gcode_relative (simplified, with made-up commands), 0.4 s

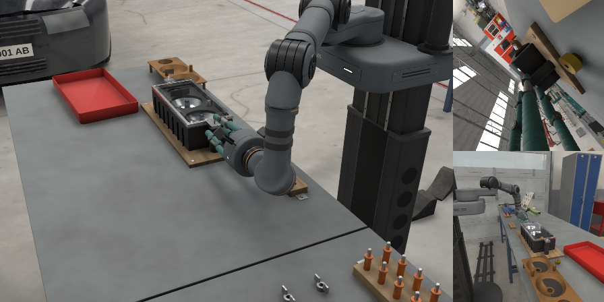R 470 -4 91, 0 -100 -6, 0 6 -100, 39. Base. Camera 946 1074 667, -37 -80 -48, -91 42 0

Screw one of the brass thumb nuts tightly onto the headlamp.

G91 G1 X0.3 Y19.9 Z6.9
